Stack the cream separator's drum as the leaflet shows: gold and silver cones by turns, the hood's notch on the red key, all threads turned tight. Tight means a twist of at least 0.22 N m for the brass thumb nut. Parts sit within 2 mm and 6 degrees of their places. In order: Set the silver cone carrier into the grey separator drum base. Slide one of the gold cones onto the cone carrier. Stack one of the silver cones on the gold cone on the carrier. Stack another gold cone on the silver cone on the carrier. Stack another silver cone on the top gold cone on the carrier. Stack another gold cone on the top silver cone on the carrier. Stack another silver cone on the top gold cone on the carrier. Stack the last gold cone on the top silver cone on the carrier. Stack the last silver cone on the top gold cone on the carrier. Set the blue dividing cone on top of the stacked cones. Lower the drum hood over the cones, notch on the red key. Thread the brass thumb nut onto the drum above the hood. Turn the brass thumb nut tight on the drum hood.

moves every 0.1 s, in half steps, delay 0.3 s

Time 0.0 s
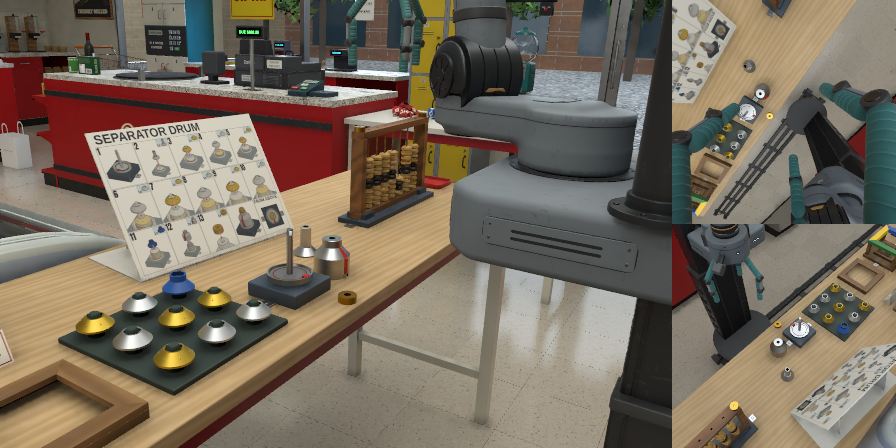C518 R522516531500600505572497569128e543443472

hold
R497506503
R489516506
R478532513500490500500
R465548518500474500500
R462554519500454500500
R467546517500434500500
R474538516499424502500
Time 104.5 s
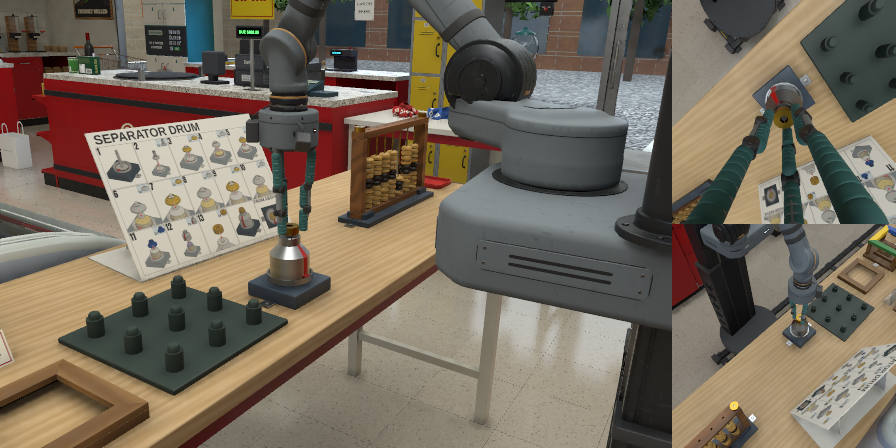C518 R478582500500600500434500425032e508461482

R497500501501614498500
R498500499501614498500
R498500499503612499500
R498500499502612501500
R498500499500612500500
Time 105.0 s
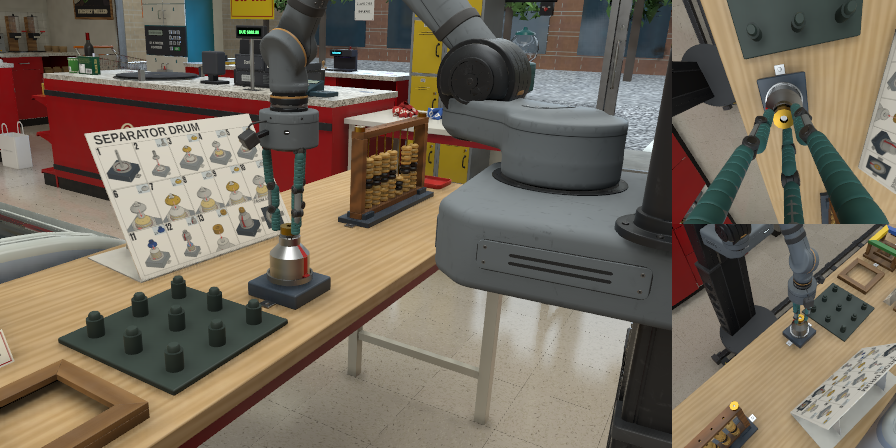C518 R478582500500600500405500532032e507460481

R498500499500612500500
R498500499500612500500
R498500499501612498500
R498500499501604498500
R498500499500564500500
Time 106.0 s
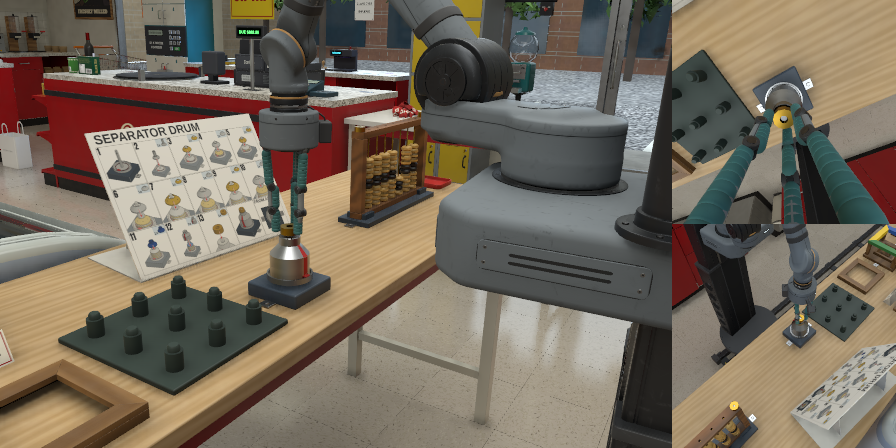C518 R478582500500600500533500594032e504459480

hold
hold
R502500501500492500500
R502500501500452500500
R500500500500410500500e512504507
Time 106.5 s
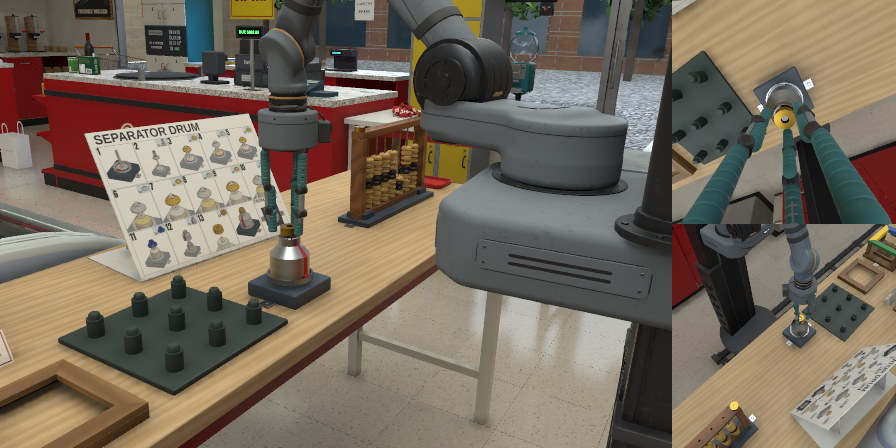C518 R478582500500600500533500594042e504459480

R500500500500392500500
R502500501497388501500
R500500500497388501500
R500500500500388500500
R500500500500388500500
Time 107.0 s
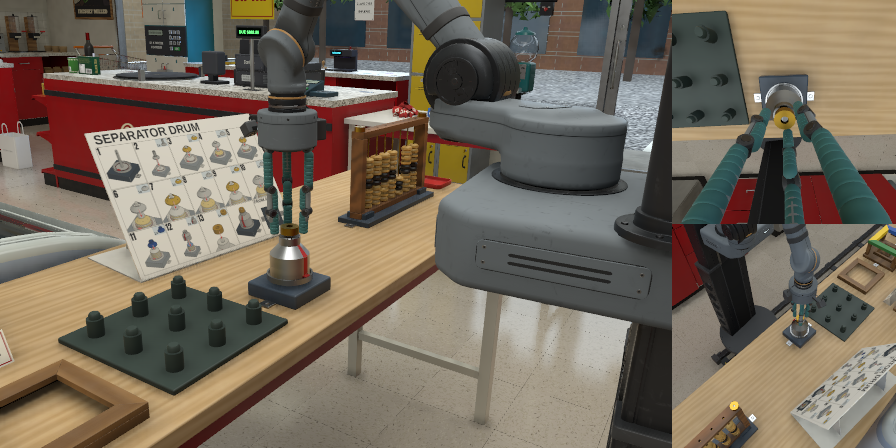C518 R478582500500600500467500594042e506460481

R500500500499388502500
R500500500497388501500
R502500501500388500500
R500500500500388500500
R500500500498388499500
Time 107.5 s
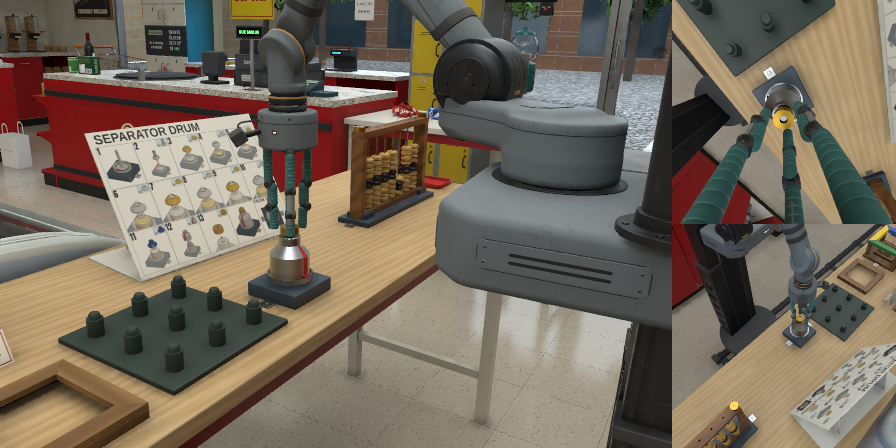C518 R478582500500600500400500505042e507460481

R500500500497388501500
R500500500499388502500
R500500500500388500500
R500500500500386500500
R500500500498388499500
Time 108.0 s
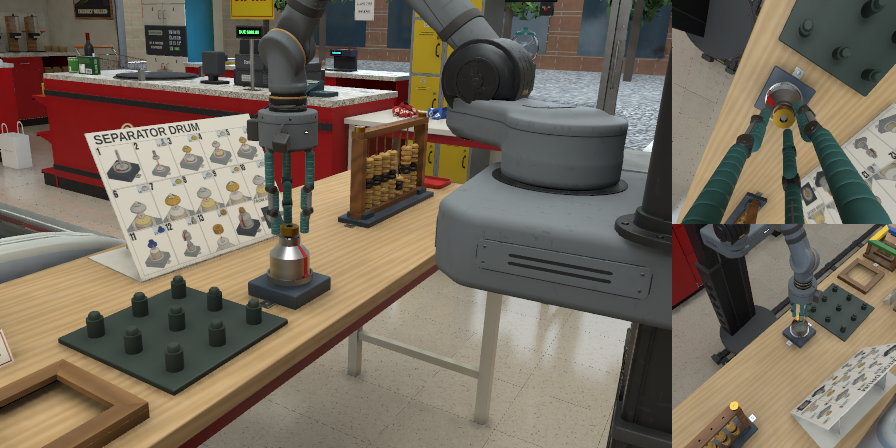C518 R478582500500600500439500421042e509461482

R500500500498388499500
R500500500500388500500
R500500500499388502500
R500500500499388502500
R499500502500396500484
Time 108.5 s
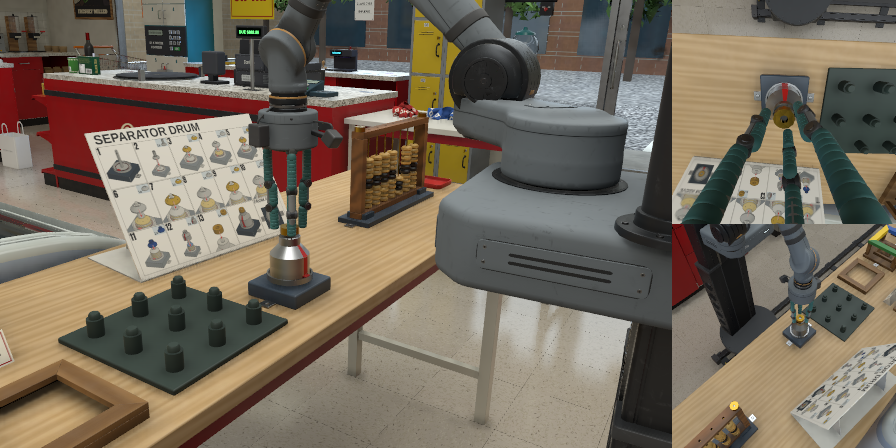C518 R478582500500600500540500409042e510462482

R499500502500436500500
R500500500500478500500
R501500498
R499500502500500500500
hold
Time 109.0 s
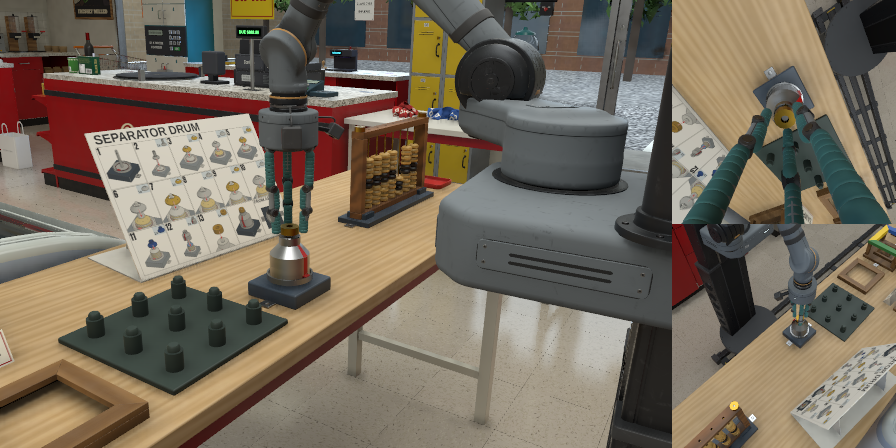C518 R478582500500600500594500467033e511462482

R499500502500508500500
R499500502500548500500e506500500
R499500502500590500500
R499500502500610500500
R497500501501612498500
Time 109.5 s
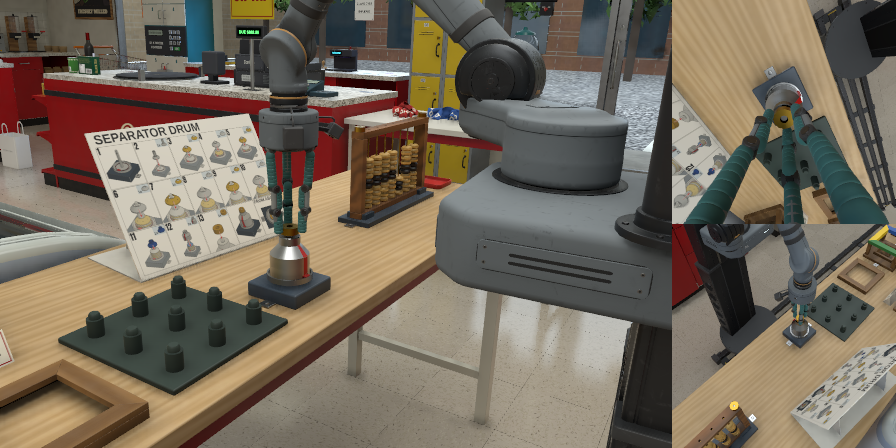C518 R478582500500600500589500453032e511462482

R497500501501612498500
R499500502500612500500
R500500500502612501500
R499500502502612501500
R497500501500612500500
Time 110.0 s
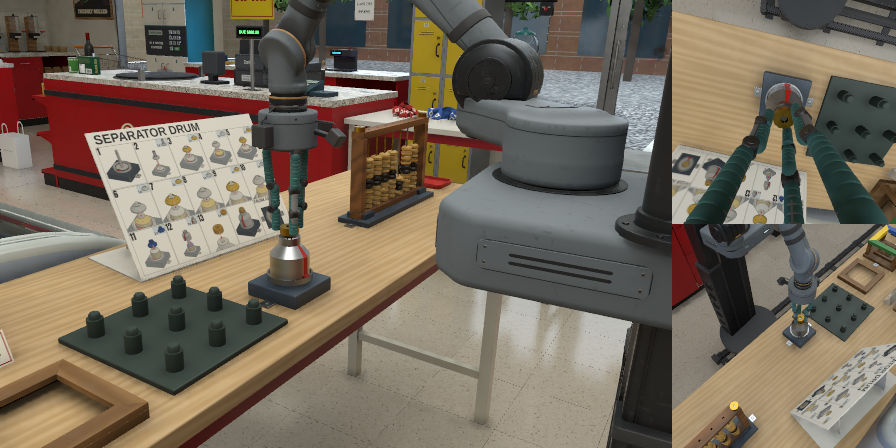C518 R478582500500600500514500401032e510462482

R497500501500614500500
R497500501500614500500
R497500501500612500500
R498500499503612499500e500498496
R498500499503612499500
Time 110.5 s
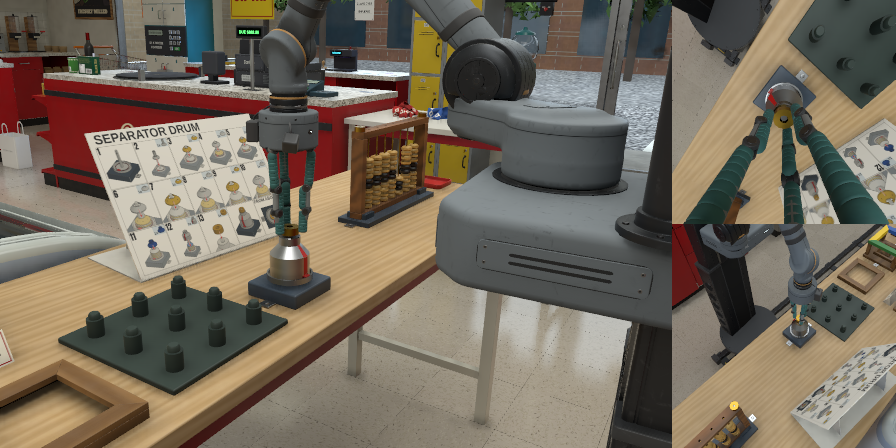C518 R478582500500600500419500441032e508461482

R499500502500612500500
R497500501500612500500
R498500499502612501500
R498500499502612501500
R498500499500612500500
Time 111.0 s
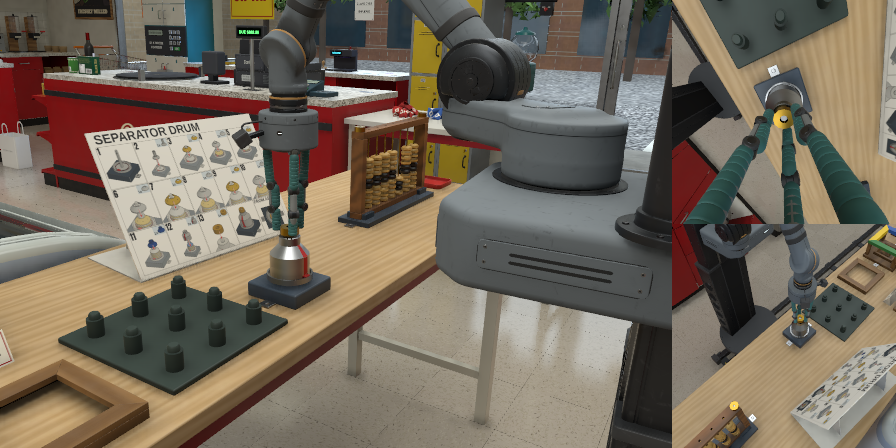C518 R478582500500600500409500542032e507460482

R497500501500612500500
R498500499501612498500
R498500499501604498500
R498500499500564500500
R498500499500522500500
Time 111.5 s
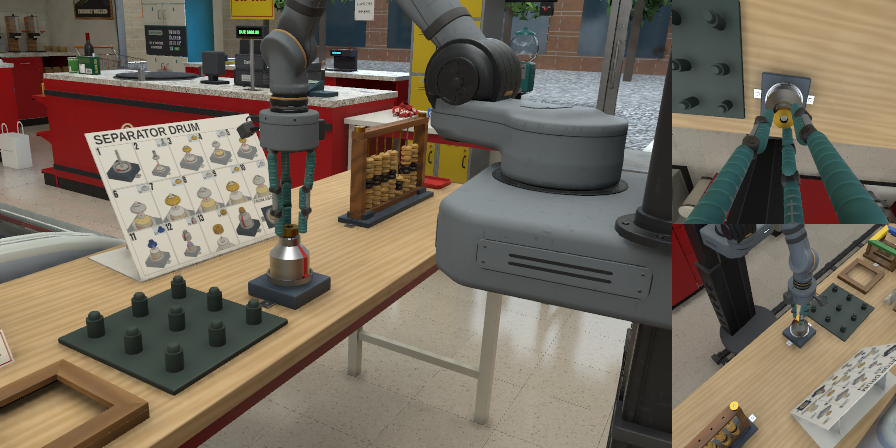C518 R478582500500600500494500600032e505459480

hold
hold
R498500499500500500510
hold
hold
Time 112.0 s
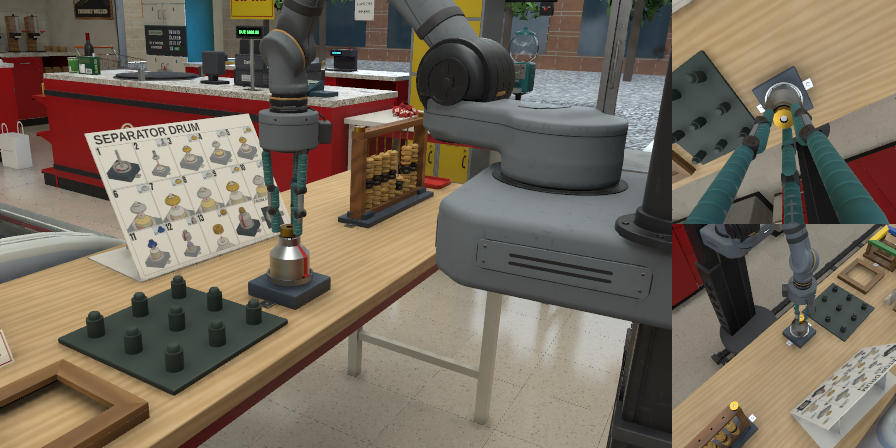C518 R478582500500600500533500594032e504459480

R500500500
R502500501500492500500
R502500501500452500500
R500500500500410500500
R500500500500390500500
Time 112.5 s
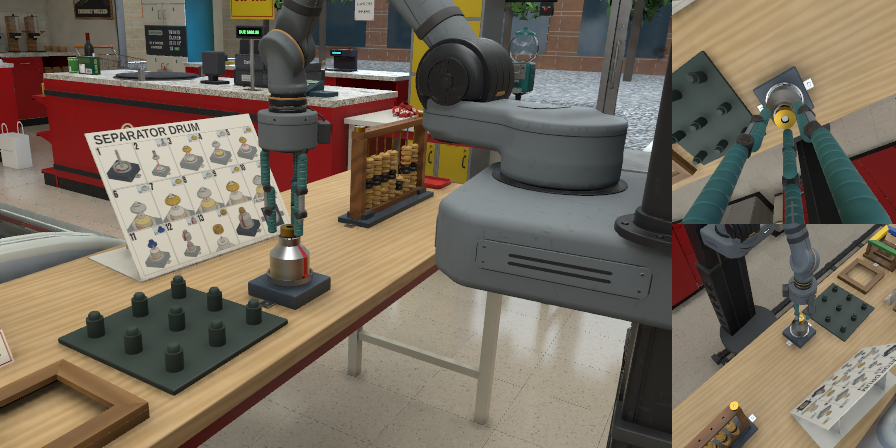C518 R478582500500600500531500595042e504459480

R502500501498388499500
R500500500497388501500
R500500500499388502500
R500500500499388502500
R500500500500388500500e513506505
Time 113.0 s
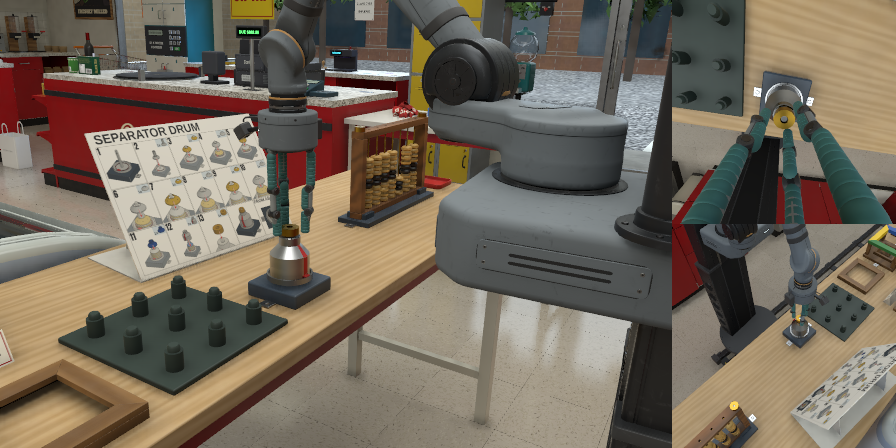C518 R478582500500600500447500585042e505460481

R500500500500388500500
R502500501498388499500
R500500500497388501500
R500500500499388502500
R500500500500388500500
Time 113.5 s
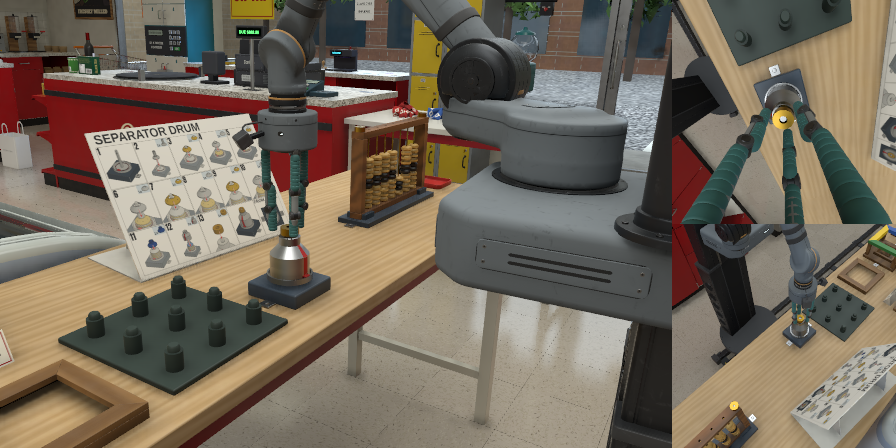C518 R478582500500600500400500494042e508461482

R500500500500388500500
R498500499498388499500
R500500500498388499500
R502500501500388500500
R500500500499388502500
